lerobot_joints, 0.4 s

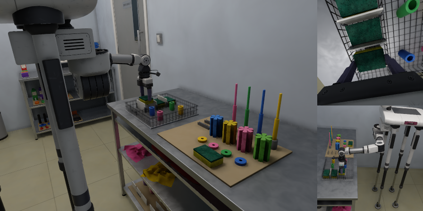R joints -89 99 99 92 81 81 -1, 635 384 85, 0 0 -100, 0 -100 0, 81. Torso joints 628. Base. Camera 66 -739 471, 47 81 -33, 85 -52 -5
{"j1.pos": -89.4, "j2.pos": 98.9, "j3.pos": 98.8, "j4.pos": 92.0, "j5.pos": 81.5, "j6.pos": 81.2, "j7.pos": -1.3, "grip.pos": 73, "t1.pos": 627.7, "forward.pos": 0.0, "left.pos": 0.0, "turn_left.pos": 0.0}

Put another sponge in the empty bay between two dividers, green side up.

{"j1.pos": -88.8, "j2.pos": 96.2, "j3.pos": 101.6, "j4.pos": 91.5, "j5.pos": 84.1, "j6.pos": 78.5, "j7.pos": -1.6, "grip.pos": 92, "t1.pos": 627.8, "forward.pos": 0.0, "left.pos": 0.0, "turn_left.pos": 0.0}
